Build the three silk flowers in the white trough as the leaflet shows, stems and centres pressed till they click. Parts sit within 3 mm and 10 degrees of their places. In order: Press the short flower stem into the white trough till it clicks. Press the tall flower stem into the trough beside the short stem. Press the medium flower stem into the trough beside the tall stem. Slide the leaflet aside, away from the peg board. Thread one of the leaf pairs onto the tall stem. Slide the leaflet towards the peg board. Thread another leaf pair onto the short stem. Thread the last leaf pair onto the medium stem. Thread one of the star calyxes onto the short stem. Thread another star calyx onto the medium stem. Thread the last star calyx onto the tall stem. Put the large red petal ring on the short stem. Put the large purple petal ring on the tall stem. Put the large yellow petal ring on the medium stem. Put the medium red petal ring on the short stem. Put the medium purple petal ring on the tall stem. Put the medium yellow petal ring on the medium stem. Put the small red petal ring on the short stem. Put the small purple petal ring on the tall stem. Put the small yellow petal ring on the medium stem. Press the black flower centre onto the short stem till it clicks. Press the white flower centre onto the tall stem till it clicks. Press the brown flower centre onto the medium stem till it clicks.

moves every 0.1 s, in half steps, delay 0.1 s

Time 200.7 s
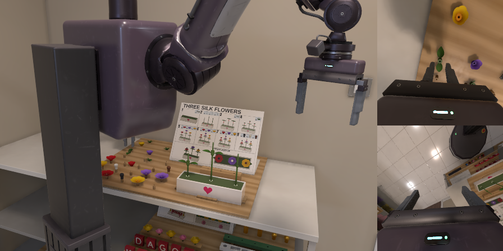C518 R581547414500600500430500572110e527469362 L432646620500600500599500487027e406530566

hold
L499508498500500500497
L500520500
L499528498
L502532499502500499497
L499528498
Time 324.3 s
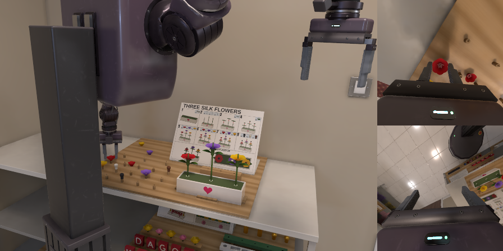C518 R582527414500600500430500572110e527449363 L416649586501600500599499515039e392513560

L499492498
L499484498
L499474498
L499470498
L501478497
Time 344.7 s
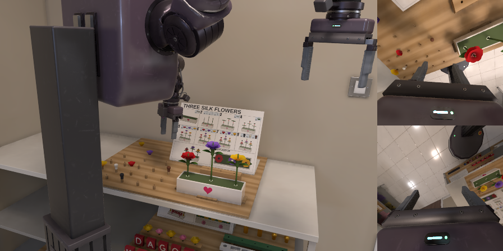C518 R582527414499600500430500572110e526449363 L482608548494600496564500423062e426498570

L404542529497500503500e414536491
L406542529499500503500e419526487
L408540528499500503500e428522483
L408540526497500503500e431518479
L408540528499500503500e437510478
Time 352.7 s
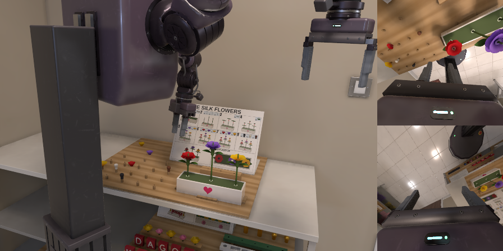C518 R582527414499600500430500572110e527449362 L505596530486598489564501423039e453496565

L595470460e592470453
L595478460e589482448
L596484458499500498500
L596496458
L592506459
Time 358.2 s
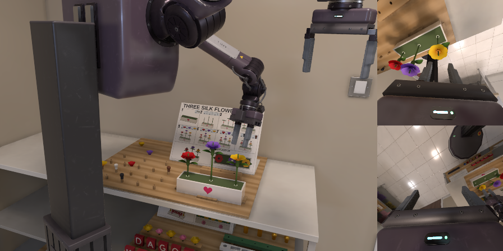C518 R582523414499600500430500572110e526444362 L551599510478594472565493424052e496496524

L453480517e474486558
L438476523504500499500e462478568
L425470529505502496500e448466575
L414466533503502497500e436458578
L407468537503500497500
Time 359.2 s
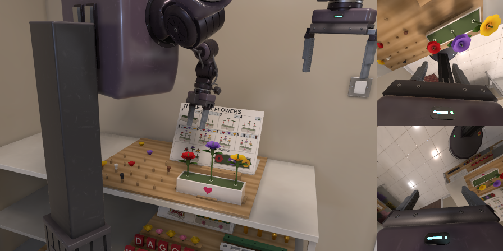C518 R582523414499600500430500572110e526445363 L505589529485597481563495423062e458480561

L403522538505502496500e415520537
L405532538505502496500e408542535
L405540538505500496500e406538527
L409544536505500496500e405542519
L411546536505502496500e399556510
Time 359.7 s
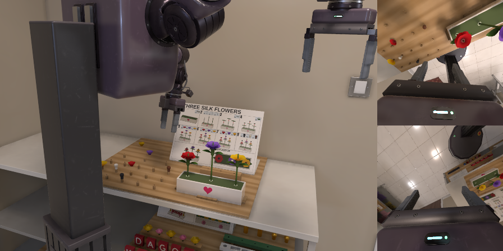C518 R582522414499600500430500572110e527444362 L482599539489598485562496422062e432489569

Re505502503 L411550536505502496500e395558499
L411550536505500496500e398546489
L411550536505500496500e402532482
L411550536507502496500
L413550535507502496500
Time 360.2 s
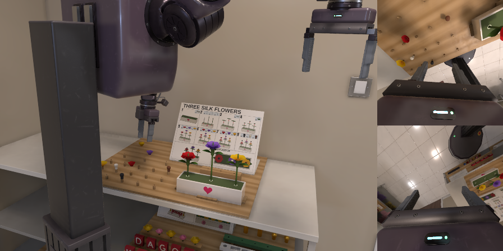C518 R582522414500600500430500572110e527444362 L457613549492599490561497421062e404500566

L413550535505500494500e425510469
L413550535505500494500e431508467
L413550535505500496500e437506467
L413548535505500496500
L413548535505502496500
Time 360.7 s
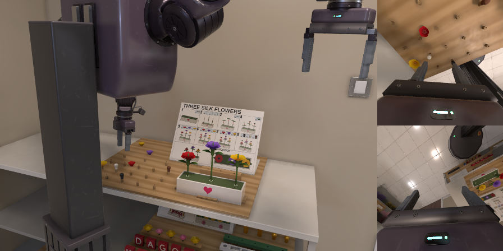C518 R582522414500600500430500572110e527444363 L430629561496600495561499420062e386502557

L418546534506502494500
L424542532
L432536525503500497500
L450528520505500496500
L462520514
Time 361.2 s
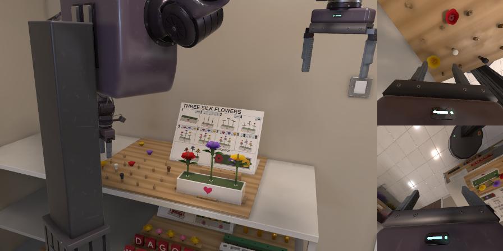C518 R582522414500600500430500572110e527444363 L413639568500600499560499420062e381502554

L477512507
L489506504
hold
hold
hold
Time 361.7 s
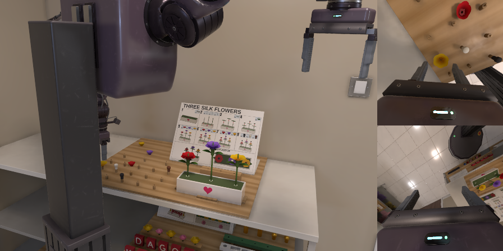C518 R582522414500600500430500572110e527444363 L410641569500600499560500420062e382503554

hold
hold
hold
L503498497
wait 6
L499510498502500499494
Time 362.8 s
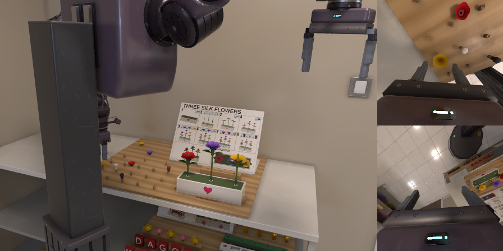C518 R582522414500600500430500572110e527444363 L410641569500600499560500420062e382503554

L499520496
L499528496e512520505
L499530498
L497526497
L500518500
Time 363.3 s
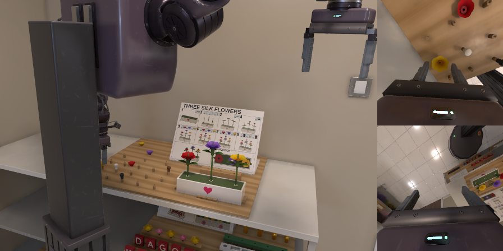C518 R582522414500600500430500572110e527444363 L410647569500600500560500420056e386508556

L499510498
hold
hold
L499498498500500500482
L499498498
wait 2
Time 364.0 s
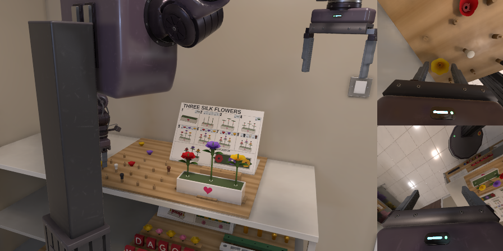C518 R582522414500600500430500572110e527444363 L410649569500600500560500420056e386509556

hold
hold
hold
hold
hold
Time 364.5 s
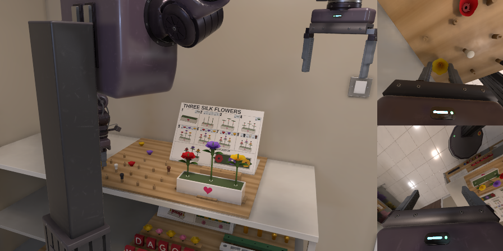C518 R582522414500600500430500572110e527444363 L410649569500600500560500420039e386509556

L499498498
L499494498
L499490498
L499486498
L499480498
L499474498
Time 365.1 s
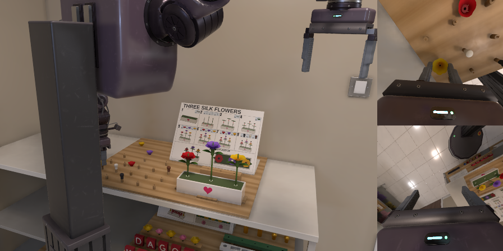C518 R582522414500600500430500572110e527444363 L410647569500600500560500420039e384507556

L499474498
L497478499
L499486498
hold
hold
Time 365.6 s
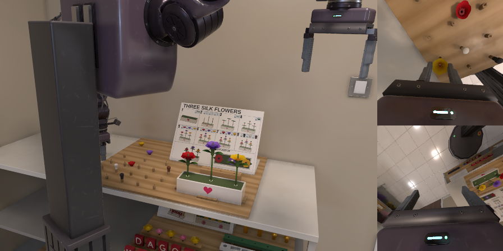C518 R582522414500600500430500572110e527444363 L410642569500600500560500420039e381504554

hold
L501498497
L505496496
L514490491
L526486488
L540478481
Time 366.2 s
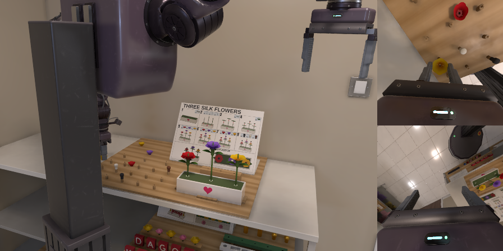C518 R582522414500600500430500572110e527444363 L413641568500600500560500420039e381504554

L555472475
L568464471500498500500
L577460466
L584456461
L588454460
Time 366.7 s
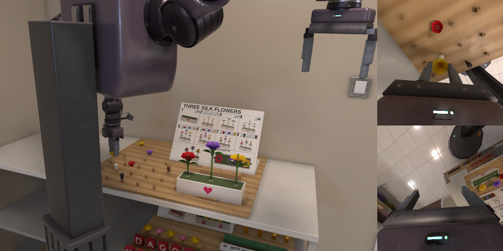C518 R582522414500600500430500572110e527444363 L431631560500600500561500421039e384504555

L588454460500498500500
L588456460e549510529
L588456460e558510532
L589454462e568512531
L588454460500498500500
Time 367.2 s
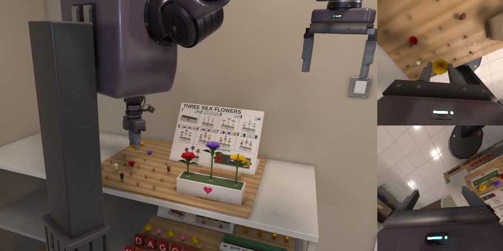C518 R582523414500600500430500572110e527444363 L456619550500600500561500421039e397507563

L588454460
L586456461
L586456461
L589456462500498500500
L588456460e607486509
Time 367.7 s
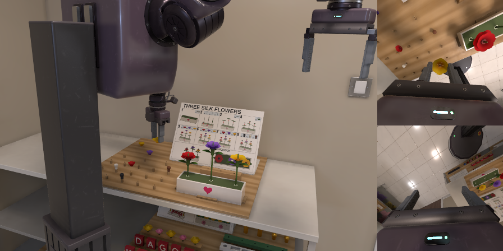C518 R582523414500600500430500572110e527444363 L484605538500600500563500422039e422510568

L590458460e616462504
L591462462e621450492
L590466460498498501500e612452482
L590470460e601470473
L592476459e601474462
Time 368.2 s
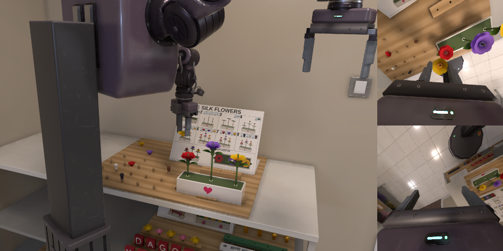C518 R582523414499600500430500572110e527444362 L510595527500600500564500423039e453499565

L593482461e597478455
L593486461e587490450
L594490459499498498500e585490442
L590496460e581486437
L583500464e572492436
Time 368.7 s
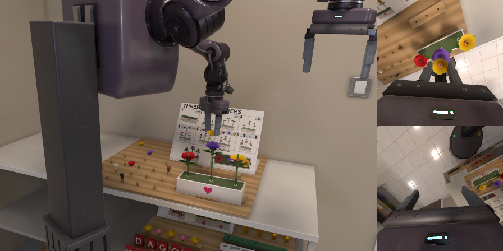C518 R582523414500600500430500572110e527444362 L537592516500600499564500423039e478494550

L568502471e558504442
L556504477e545512449
L537508484
L522508489
L509506495
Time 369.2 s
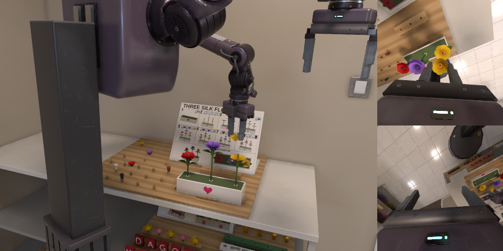C518 R582523414500600500430500572110e526444362 L551594510500600500564500423039e488496538

L501504497
L498502501502498499500
hold
L496498499500500500500
hold
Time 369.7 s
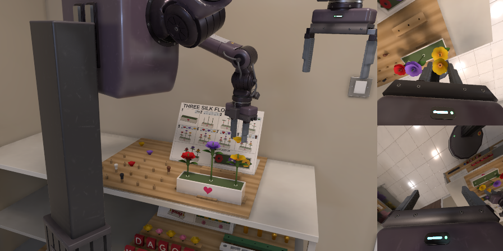C518 R582523414500600500430500572110e526444362 L552595509500600500565500424039e489497537

hold
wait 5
L494498502
hold
hold
hold
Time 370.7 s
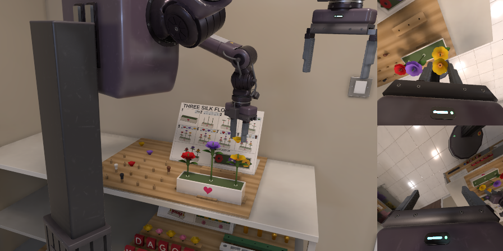C518 R582523414499600500430500572110e526444362 L552595510500600500565500424039e489497537

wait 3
L501512504
L505526509
L504538507
L501544502
L496536499
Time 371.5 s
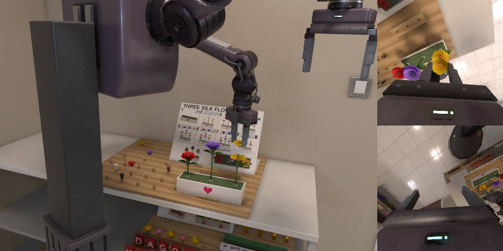C518 R582523414500600500430500572110e526444362 L553602511500600500565500424039e490502534

L496524499
L496516499
L496510499
L496504501
hold
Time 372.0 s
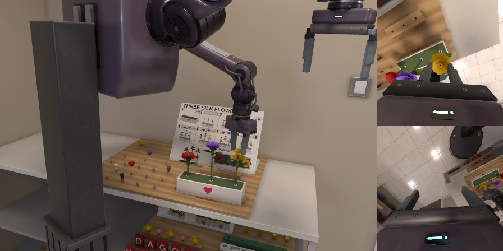C518 R582523414500600500430500572110e526444362 L553608511500600500565500424039e491504533

hold
hold
hold
L496506501
L496512501
L496514499
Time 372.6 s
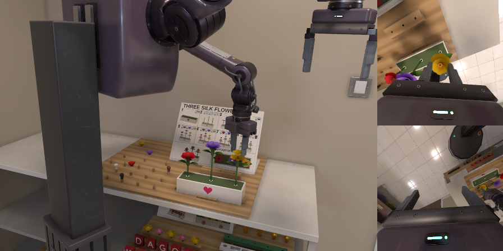C518 R582523414499600500430500572110e526444362 L553609511500600500565500424039e491505533

L496512499500500500519
L496508501
hold
hold
hold
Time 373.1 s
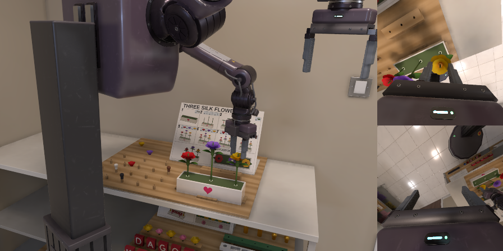C518 R582523414499600500430500572110e526444362 L553611511500600500565500424047e491507532

hold
L497498499
hold
hold
hold
L496494499
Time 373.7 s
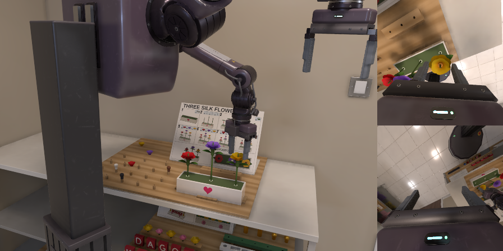C518 R582523414499600500430500572110e526444362 L553611511500600500565500424058e491507532

L496492501
L495484506
L494478508
L489470520499502498500
L485464534500504500491
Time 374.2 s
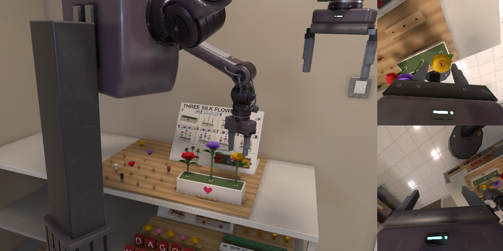C518 R582523414499600500430500572110e526444362 L552606513500600500564500423058e489503536

L478462551500506500500
L471464561500506500500
L459472571500508500500
L448482575500508500500
L436496572500510500500
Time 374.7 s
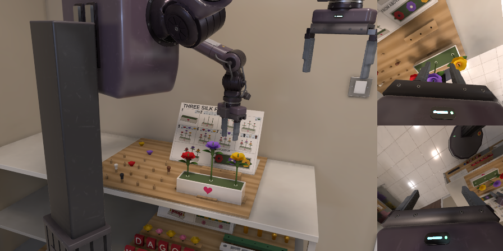C518 R582523414499600500430500572110e526444362 L544598531500600500559500419049e479496549

L426510565500510500500e444486549
R496498499 L417522557500510500500
L412530548500510500500
L408538541500510500500
L407542539500510500500
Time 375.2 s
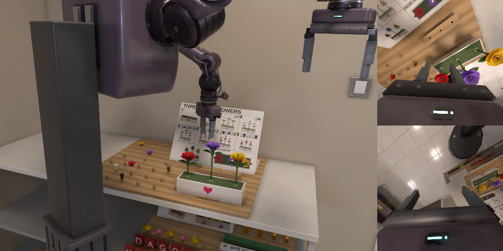C518 R582522414499600500430500572110e526445362 L521605546501600500550500414049e460495562

L407544537498510501500
L409544536500508500500e426526525
L409542536500508500500e417536521
L405542538500510500500e417534515
L407544539500510500500e423524509
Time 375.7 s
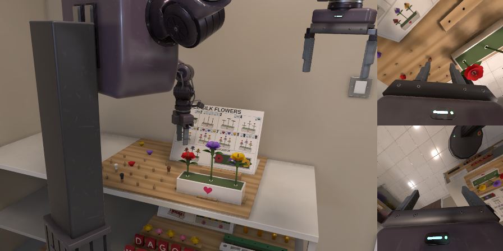C518 R582522414499600500430500572110e527444362 L496618557500600500542500409049e438502569

L407544537500510500500e426522504
L407544537500510500500e427522500
L409542536500508500500e425526494
L409542538500508500500
L407544537500510500500
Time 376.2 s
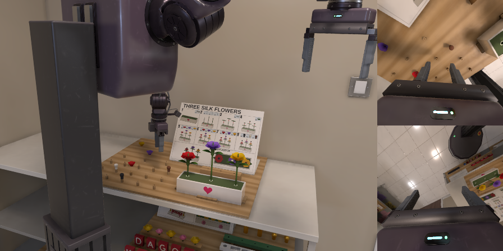C518 R582522414500600500430500572110e527444362 L470630568500600499534500406049e417508568

L409542536502510499500e446516487
L413540535502508499500e450516486
L420538531500508500500
L431532528500508500500
L448524522
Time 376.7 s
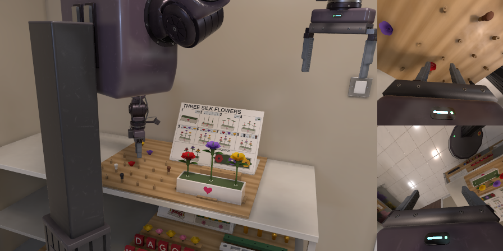C518 R582522414500600500430500572110e527445363 L447641577500600500525500403049e405511565

L461518516500502500500e482512491
L473510508500502500500
L486504502
hold
hold
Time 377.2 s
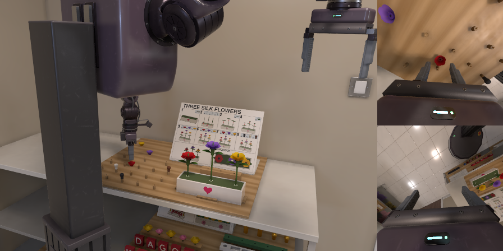C518 R582522414500600500430500572110e527444362 L441644580500600500524500403049e403512564

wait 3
L501500497
hold
L501498497
hold
L499498498
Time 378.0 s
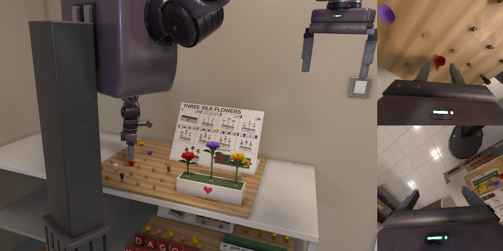C518 R582522414500600500430500572110e527444363 L442644580500600500524500403049e403512564

L499502498500500500494
L499516498
L500530500
L500534500
L499530498
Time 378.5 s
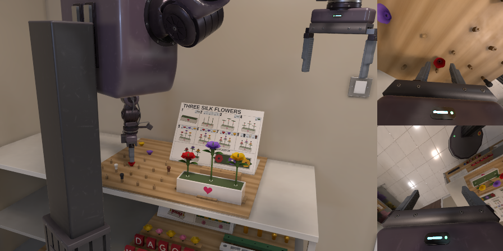C518 R582522414500600500430500572110e527444363 L442650580500600500524500403043e407516564

L497516497
L499504498
hold
L497498499502502499485
hold
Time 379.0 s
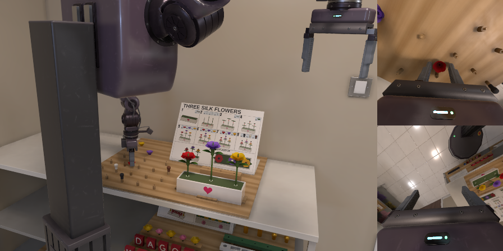C518 R582522414500600500430500572110e527444362 L442653580500600500524500403043e408518564

L499498498500500500500
hold
hold
hold
hold
